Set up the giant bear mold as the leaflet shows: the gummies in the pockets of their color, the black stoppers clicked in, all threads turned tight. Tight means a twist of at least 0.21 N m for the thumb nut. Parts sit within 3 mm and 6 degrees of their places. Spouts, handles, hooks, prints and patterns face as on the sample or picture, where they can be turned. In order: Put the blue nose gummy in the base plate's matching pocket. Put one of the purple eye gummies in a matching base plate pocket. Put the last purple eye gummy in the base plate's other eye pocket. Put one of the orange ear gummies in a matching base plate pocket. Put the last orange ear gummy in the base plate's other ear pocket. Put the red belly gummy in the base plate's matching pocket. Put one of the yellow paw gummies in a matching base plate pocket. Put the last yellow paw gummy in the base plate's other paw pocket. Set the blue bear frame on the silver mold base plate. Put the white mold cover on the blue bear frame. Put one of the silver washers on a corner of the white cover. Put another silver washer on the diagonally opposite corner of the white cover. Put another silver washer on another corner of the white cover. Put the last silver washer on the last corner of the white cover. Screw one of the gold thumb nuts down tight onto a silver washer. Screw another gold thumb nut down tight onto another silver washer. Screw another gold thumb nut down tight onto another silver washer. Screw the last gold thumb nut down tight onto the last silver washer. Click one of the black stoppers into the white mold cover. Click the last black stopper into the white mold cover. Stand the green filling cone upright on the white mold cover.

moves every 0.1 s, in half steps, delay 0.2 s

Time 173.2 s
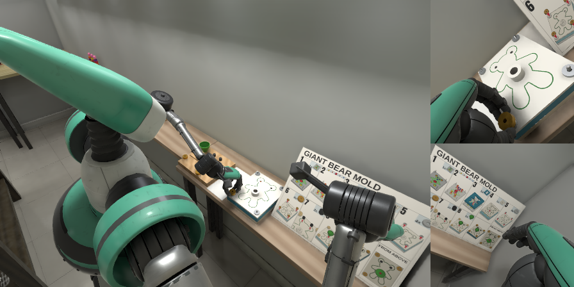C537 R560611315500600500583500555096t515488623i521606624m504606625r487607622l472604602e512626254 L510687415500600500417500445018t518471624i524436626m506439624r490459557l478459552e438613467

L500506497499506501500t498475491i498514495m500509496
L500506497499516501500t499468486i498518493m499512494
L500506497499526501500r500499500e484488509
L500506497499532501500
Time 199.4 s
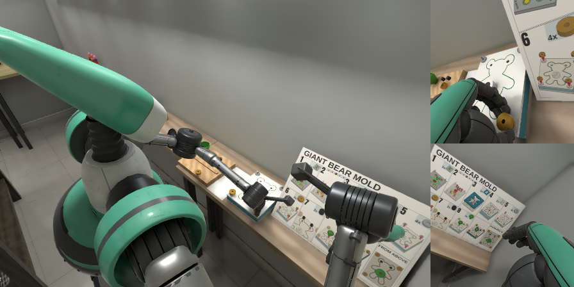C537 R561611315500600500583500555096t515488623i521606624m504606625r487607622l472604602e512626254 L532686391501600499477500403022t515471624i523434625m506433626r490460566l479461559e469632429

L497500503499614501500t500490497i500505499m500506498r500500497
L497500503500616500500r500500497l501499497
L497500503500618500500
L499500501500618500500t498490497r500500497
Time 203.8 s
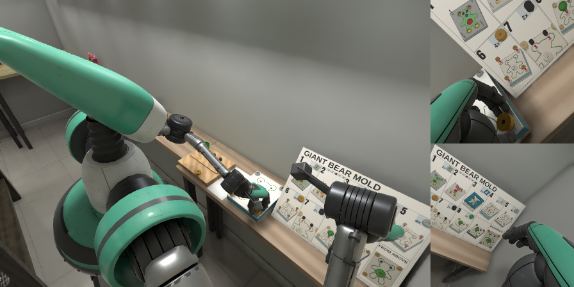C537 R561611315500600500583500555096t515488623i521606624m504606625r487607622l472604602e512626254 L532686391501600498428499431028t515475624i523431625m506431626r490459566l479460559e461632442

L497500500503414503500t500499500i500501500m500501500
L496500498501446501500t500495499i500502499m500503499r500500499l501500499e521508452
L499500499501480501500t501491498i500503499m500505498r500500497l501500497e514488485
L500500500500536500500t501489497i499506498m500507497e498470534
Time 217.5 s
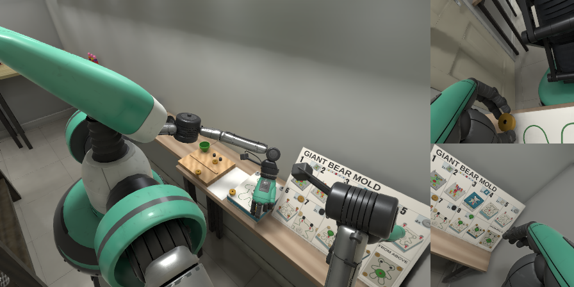C537 R561611315500600500583500555096t515488623i521606624m504606625r487607622l472604602e512626254 L532686391500600501512500599024t515474624i524434625m506435625r490457556l478459551e465623443

L497498500499394499500t500501500
L499500499499406499500m500499500r500501502l500501501
L499500499499414499500i500499500
L499500499499418499500r500500504l501502503e479482521
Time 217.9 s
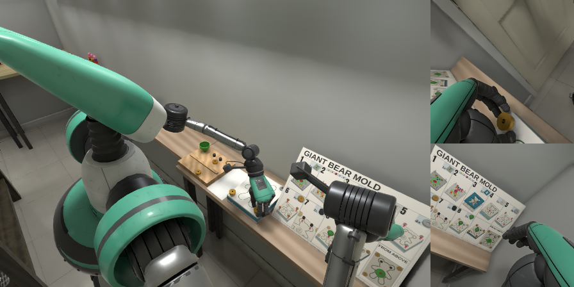C537 R561611315500600500583500555096t515488623i521606624m504606625r487607622l472604602e512626254 L532686391500600500444500583028t515475624i524432625m506433625r490458557l478459551e453620456

L499500499500418500500m500499501r500501504l501501505
L499500499500416500500r500501503l501501504
L500500500500408500500r500500502
L503498500499400499500r500500502l500500502
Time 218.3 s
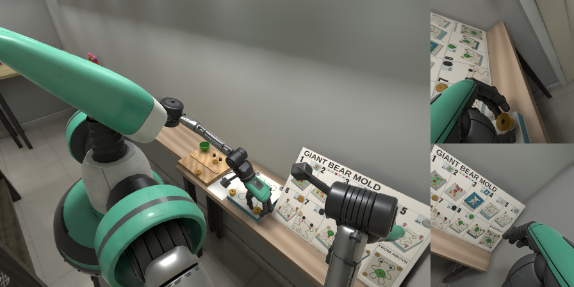C537 R561611315500600500583500555096t515488623i521606624m504606625r487607622l472604602e512626254 L531687391499600500412499547029t515475624i524431625m506431626r490459561l479461556e449619459

L501498499501390499500
L503498500501384499500r500500502l500500502e541546444
L501500499501382499500r500500502
L501500501501382501500l501500502e557538417
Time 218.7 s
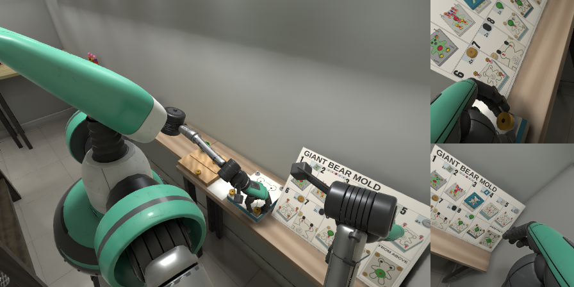C537 R561611315500600500583500555096t515488623i521606624m504606625r487607622l472604602e512626254 L532686391500600499403500475029t515475624i524431625m506431626r490458563l478461558e453628452

L500502500501382501500r500501501
L500500500501384501500r500501501
L499500499501384501500e548518401
L499500499501392504500r500501501e557468423
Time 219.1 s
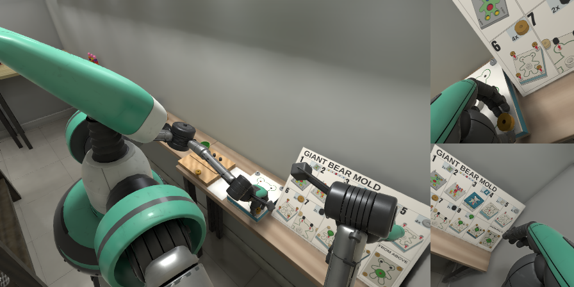C537 R561611315500600500583500555096t515488623i521606624m504606625r487607622l472604602e512626254 L532686391501600498451499413029t515475624i524431625m506431626r490459565l479461560e463636435

L499498499503428503500e545454454
L499498501501468501500
hold
hold
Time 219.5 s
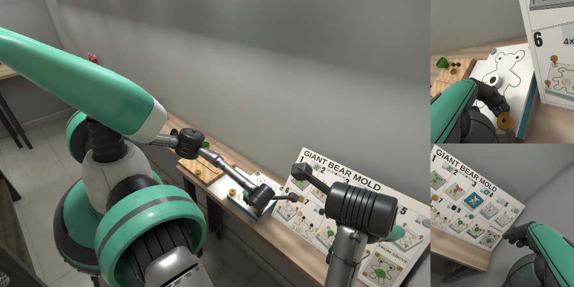C537 R561611315500600500583500555096t515488623i521606624m504606625r487607622l472604602e512626254 L532686391501600499501499400029t515475624i524431625m506431626r490460566l479461560e471631425

Lt500499500i500501500m500501500
Lt500495500i500506500m500506500
Li500510500
Lt500495500i500505500m500506500
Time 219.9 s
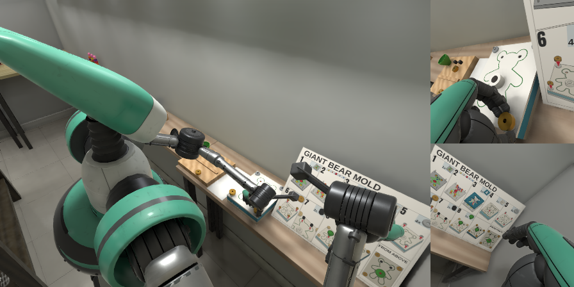C537 R561611315500600500583500555096t515488623i521606624m504606625r487607622l472604602e512626254 L532686391501600499501499400026t515474624i524432625m506433626r490460566l479461560e471631425

Lt500499500i499501500m500502499
Lt501485495i498506497m500508496r500500498l500500499
Lt503473490i498513495m500513494r500500497l500500497
Lt504467485i498517493m500517492
Lt503468486r500500497l501500497
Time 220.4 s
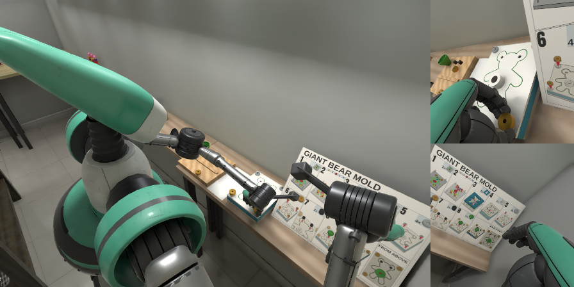C537 R561611315500600500583500555096t515488623i521606624m504606625r487607622l472604602e512626254 L532686391500600499501499400019t515470624i524436625m506436626r490460564l479461559e471631425

L500500500500508500500i497517494m499518492r500500497l501499497
L500506500500522500500
L500508500500530500500r500500497l500500498
L500506500500530500500r500499497l500500498e494488524
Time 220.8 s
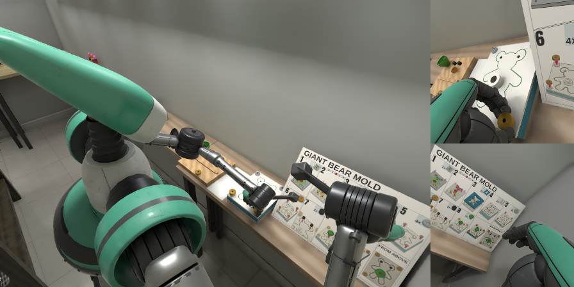C537 R561611315500600500583500555096t515488623i521606624m504606625r487607622l472604602e512626254 L532687391500600499495499400018t516469624i524436625m506436625r490460561l479460555e471631426

L500506500500530500500
L500506500500530500500
L500506500499528501500t500469487m499516493r500499498l500499498
L501506499499528501500
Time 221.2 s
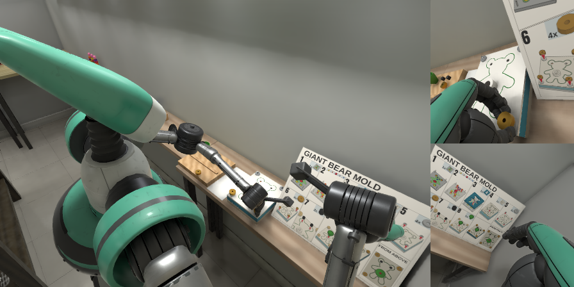C537 R561611315500600500583500555096t515488623i521606624m504606625r487607622l472604602e512626254 L532687391501600500475500403017t518469624i524436625m506437625r490459558l479460553e470629431

L501506499500522500500
L500506500500512500500t498469487r499499499l500499499
hold
hold
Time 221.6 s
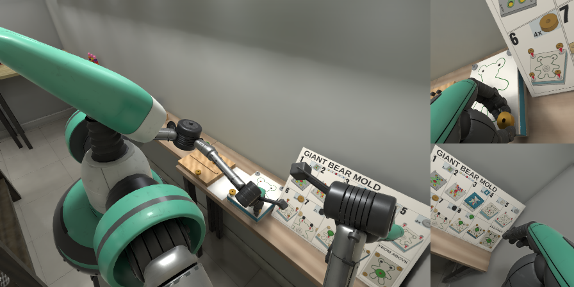C537 R560611315500600500583500555096t515488623i521606624m504606625r487607622l472604602e512626254 L532687391501600499461500408017t518469624i524436625m505437625r490458556l478459551e468628434

L500506500500514500500
L500506500500526500500t497469487r500499500
L500506500499532501500
L500506500499532501500
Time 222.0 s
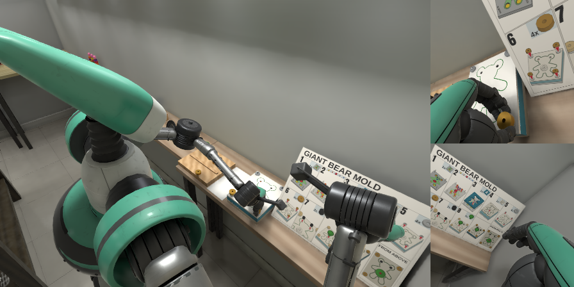C537 R561611315500600500583500555096t515488623i521606624m504606625r487607622l472604602e512626254 L532687391501600499451500413017t518469624i524436625m505437625r490458556l478458551e467627436

L500506500500532500500t496469486e490486525
L500506500500530500500
hold
L500506500501508501500t495469486
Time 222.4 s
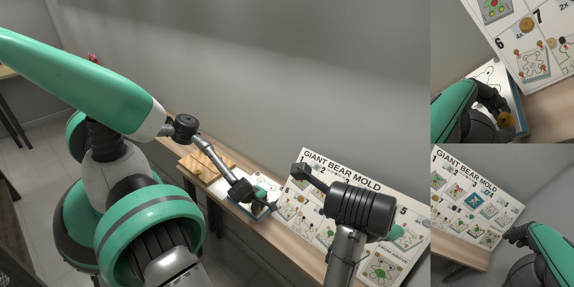C537 R561611315500600500583500555096t515488623i521606624m504606625r487607622l472604602e512626254 L532687391501600499436500423017t518469624i524436625m504437625r490457556l478458551e466624441

hold
hold
L500506500499510501500t494470486
L500506500499520501500
